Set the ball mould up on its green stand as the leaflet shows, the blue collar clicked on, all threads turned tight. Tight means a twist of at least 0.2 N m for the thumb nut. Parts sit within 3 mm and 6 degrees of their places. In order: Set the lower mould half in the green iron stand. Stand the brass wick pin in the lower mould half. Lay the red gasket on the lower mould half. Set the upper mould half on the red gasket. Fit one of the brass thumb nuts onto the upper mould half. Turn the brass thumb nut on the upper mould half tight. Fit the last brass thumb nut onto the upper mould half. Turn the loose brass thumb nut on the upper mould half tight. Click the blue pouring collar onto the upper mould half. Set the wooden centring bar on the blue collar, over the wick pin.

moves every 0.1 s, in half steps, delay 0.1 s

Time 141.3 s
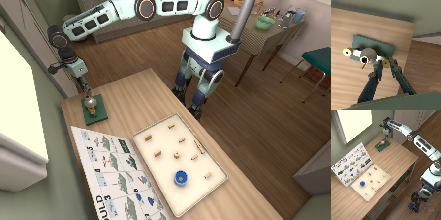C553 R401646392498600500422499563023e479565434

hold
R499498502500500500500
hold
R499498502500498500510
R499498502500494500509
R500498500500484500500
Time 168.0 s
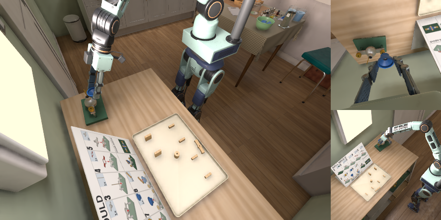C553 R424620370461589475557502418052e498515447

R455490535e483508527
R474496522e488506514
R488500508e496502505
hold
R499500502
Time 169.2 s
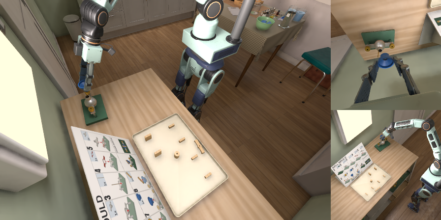C553 R415618377461589475557502418052e493518454

R462536520500498497500
R477544509
R495546496
R506536490
R506526490
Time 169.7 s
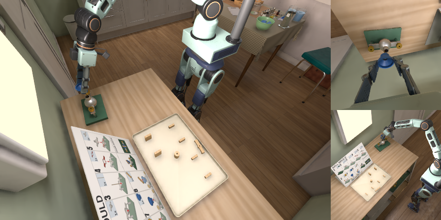C553 R408628380463589474558500419052e487525455

R502512494
hold
hold
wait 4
R503506500
R503514500499502502500
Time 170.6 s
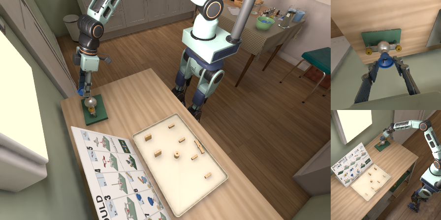C553 R408631379463589474558500419052e486527453

R501518498
R501516498
R502514501
R502514501
hold
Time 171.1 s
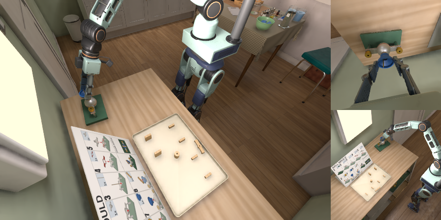C553 R409635379462589474557500418052e486528452

hold
R500500500
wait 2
R500506500
R500512500
R500520500
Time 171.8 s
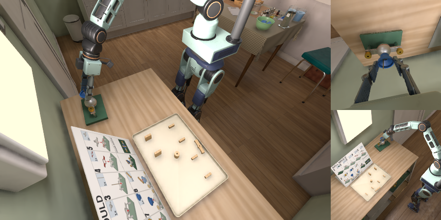C553 R409636379462589474557500418052e486528452

R500526500501500498500
R500532500
R500536500
R502536501
hold
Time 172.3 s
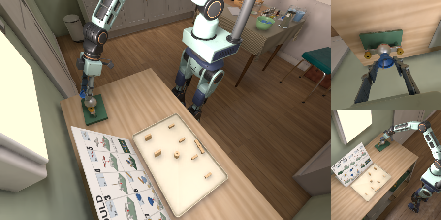C553 R409637379461588473558501418053e486528451

hold
hold
R500520500
R500512500
R500504500
R500498500
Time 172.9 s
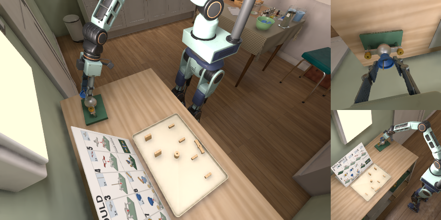C553 R409637379462588474558501418052e486529451

hold
hold
hold
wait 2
R502496501500500500513
hold
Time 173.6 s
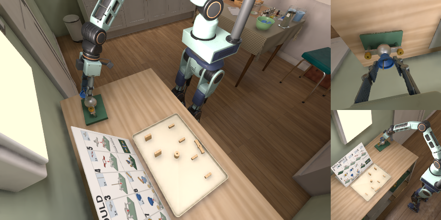C553 R409637379462589474558501418052e486529451

hold
R500502500
hold
hold
hold
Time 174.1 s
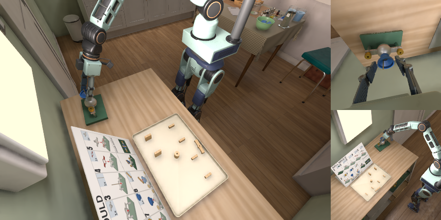C553 R409637379462589474558501418065e486528451

hold
R506484505
R518468507
R544452503
R569448495501502498500
R588458482e552442491
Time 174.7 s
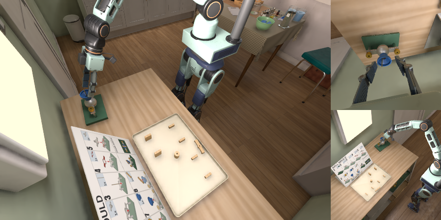C553 R415629380462589474557501418065e490522453

R600474471503504497500e554452480
R605488465504504495500
R605496462504504495500
R606502461504504495500
R604506459504506495515
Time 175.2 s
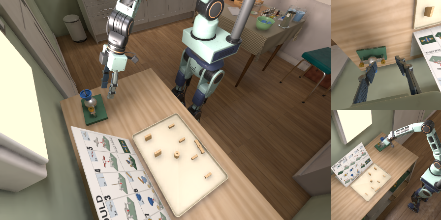C553 R442624371463590477554501416065e505509447

R603510458504504495500
R604512457502504494500
R600516458502504494500e532498464
R601518457502504494500e532502462
R600520458503504497500e532504459
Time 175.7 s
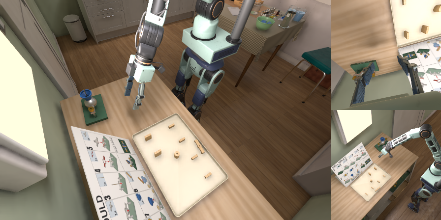C553 R470627360466592481551501414080e517505436

R601522457503504497500e533508457
R600524456502504494500
R597526456502504494500
R598526457501504496500
R600528456501504496500
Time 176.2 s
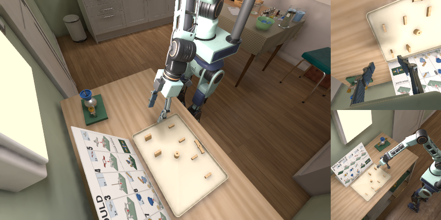C553 R496634348469594484547500412080e526508424

R597530456501504496500
R597534456501504496500
R597536456501504496500
R597536456503504497500e531540450
R594538456501504496500
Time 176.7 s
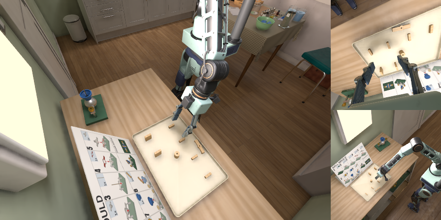C553 R523642335471595487543500410080e536515410

R593540458501504496500
R582538461
R568534468
R544528479498500499500
R523520488
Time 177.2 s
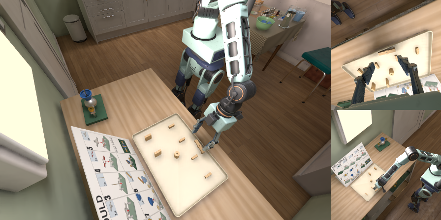C553 R544652325473596488541501409080e546527398

hold
R501502498
hold
hold
hold
R498512499
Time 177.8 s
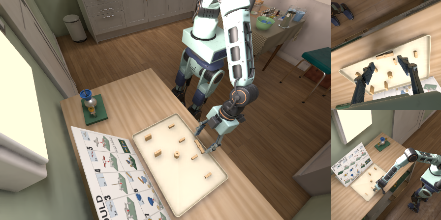C553 R546654324473596488541500409080e548530396

R496526499
R494540498
R494544498
R494536498
R496522499500498500500
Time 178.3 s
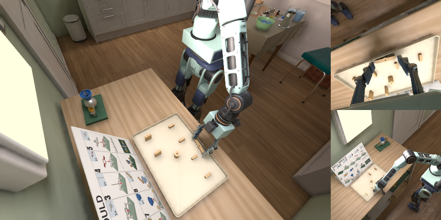C553 R545663324473596488541500409080e548535394

R497510500
R498504499
hold
hold
R500498500500500500460
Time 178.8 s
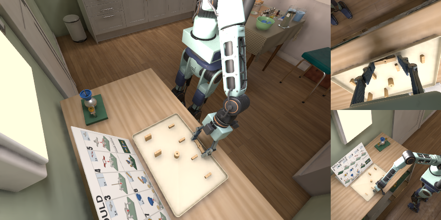C553 R544665323473596488542500409080e548537393

R500498500500500500460
R500500500500500500460
R500500500500500500460
R500500500500500500490
R500500500500500500490
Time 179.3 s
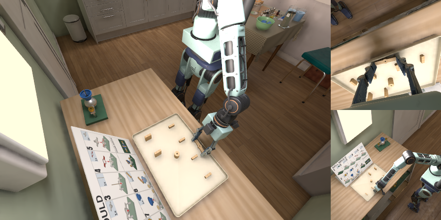C553 R544665323473596488542500409069e548537393

R500500500500500500490
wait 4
R500486500
R499474502
R495470503
R484474507e480480515
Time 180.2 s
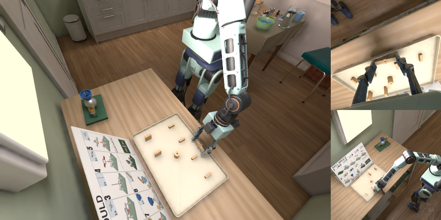C553 R544662323473596488542500409069e548535394

R457472517500496500500
R430468528500490500500
R411466535500480500500
R404468537501472498500
R404470537503468500500
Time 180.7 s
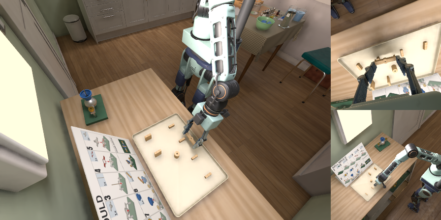C553 R531654329474595485549500413069e538526401

R401470537502464501500
R403470539502464501500
R403470539500464500500
R403472539500464500500e418488573
R400472539500462500500
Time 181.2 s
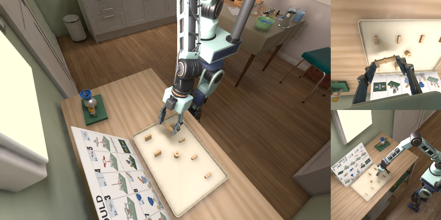C553 R504645340480596479575501433069e520517417

R400472539502462501500
R401472537502462501500
R403472539500462500500
R401474540500462500500
R400474539499462502500
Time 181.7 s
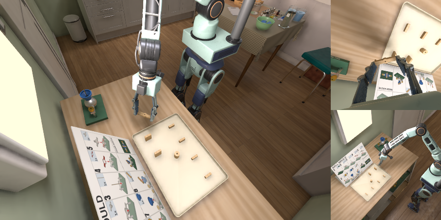C553 R478638351488596474593502463069e499519438

R403474539499462502500
R403474539499462502500e445548569
R401476540500462503500e450554560
R399476540500462503500e459554546
R400476539499462502500
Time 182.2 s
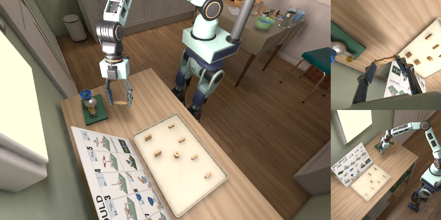C553 R451631362497596471600503498069e483531457

R401478540499462502500
R401478540500464503500
R401478537500466503500
R403480539500470503500
R412486533499480504500
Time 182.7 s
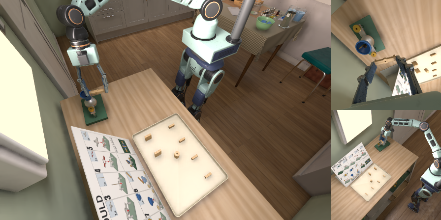C553 R425624373507596472595503532069e475546459

R426490529499488504500
R448496519
R468500510
R486502504502500501500
R496500502
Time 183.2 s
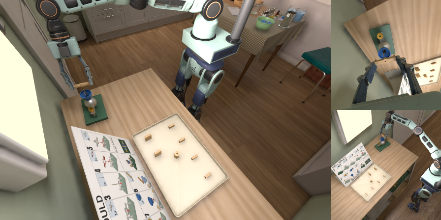C553 R408622380509596472591504542069e475558448

hold
hold
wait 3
R500512497
R501522496500498500500
R500530497
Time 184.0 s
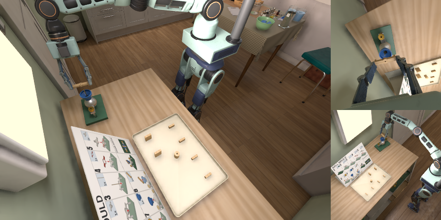C553 R407623380509596472591504542069e475559447

R500530500
R503524497
R502518494
R504516493
R505514491
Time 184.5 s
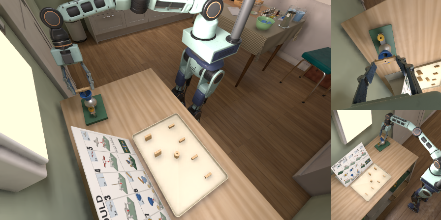C553 R408630379509596472590504543069e474562447

R504514495
R501512498
R499508502
hold
hold
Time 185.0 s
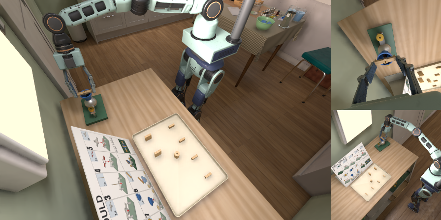C553 R408633378509596472590504543069e474563447

R500500500502500501511
hold
hold
hold
hold
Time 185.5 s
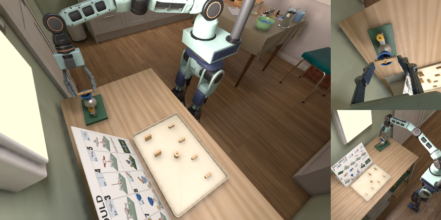C553 R408633378508596473590504543080e474563447

hold
R497488503
R498472509
R500448516
R504434524498500499520
R514426533e501446558
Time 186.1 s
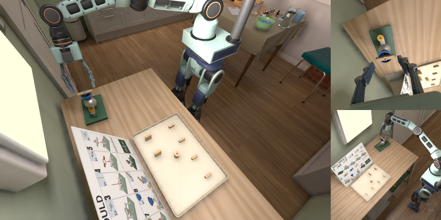C553 R408625380508596473590504543080e474559449

R527428543500500500500e500436578
R531436541
R527448533
R518466523
R511478515
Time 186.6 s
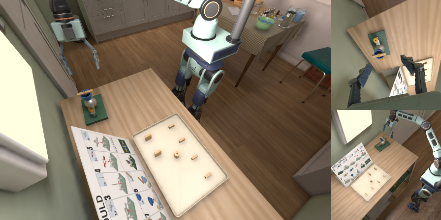C553 R414609390508596473590505543100e475544465

R505490507
hold
hold
hold
hold
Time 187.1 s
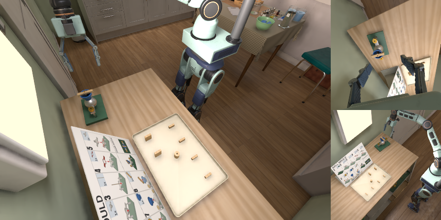C553 R415607391508596473590504543100e476541468

hold
hold
hold
hold
hold
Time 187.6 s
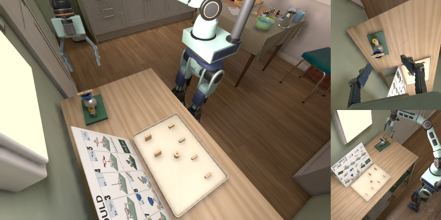C553 R415607391508596473590504543100e476541468

hold
hold
hold
hold
hold
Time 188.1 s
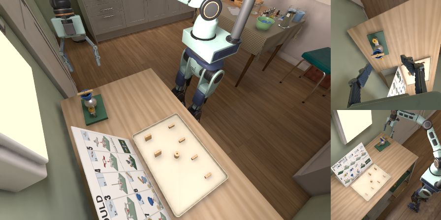C553 R415607391508596473590504543100e476541468

done
